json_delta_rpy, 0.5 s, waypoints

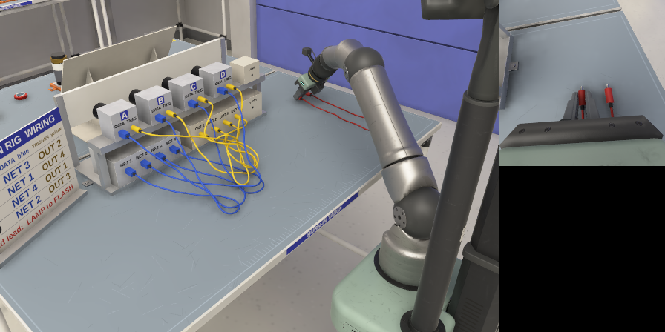R 700 -410 20, 61 -6 -79, -10 -99 0, 12. Base. Camera -270 861 752, 58 -60 -54, -73 -68 -2

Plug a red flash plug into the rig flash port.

{"arm": {"position": {"x": -28.6, "y": 61.9, "z": 38.6}, "rotation": {"roll": 0.1, "pitch": 0.2, "yaw": 1.7}, "grip": 0.00}}
